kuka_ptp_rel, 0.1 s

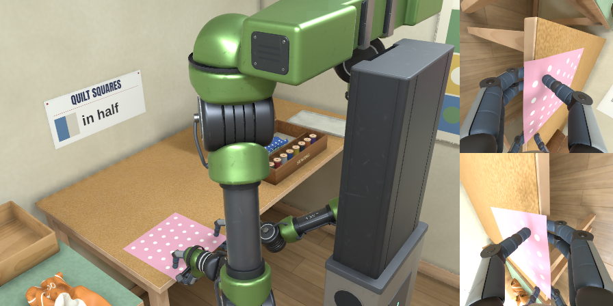R joints -40 -22 86 -111 -43 -58, 435 -100 11, 71 0 -71, -71 0 -71, 18, tips 0 -18 146, 12 18 146, -12 18 147. L joints -42 -21 86 -109 -45 -59, 434 91 9, 71 0 -71, 71 0 71, 18, tips 0 18 145, 12 -17 147, -12 -17 147. Torso joints 739. Base. Camera -373 752 965, 58 -66 -48, -76 -65 -4

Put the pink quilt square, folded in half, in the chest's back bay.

R: PTP_REL {A1 0.00, A2 -0.26, A3 0.35, A4 0.09, A5 0.03, A6 -0.12}
R: GRIP(12.0)
R: SET_thumb({thumb_x 0.0, thumb_y 1.5, thumb_z 0.0})
R: SET_index({index_x 0.0, index_y -1.4, index_z 0.0})
L: PTP_REL {A1 -0.17, A2 -0.18, A3 0.36, A4 0.29, A5 -0.09, A6 -0.31}
L: GRIP(9.3)
L: SET_thumb({thumb_x 0.0, thumb_y -1.5, thumb_z 0.0})
L: SET_index({index_x 0.0, index_y 1.4, index_z 0.0})
L: SET_middle({middle_x 0.0, middle_y 1.4, middle_z 0.0})
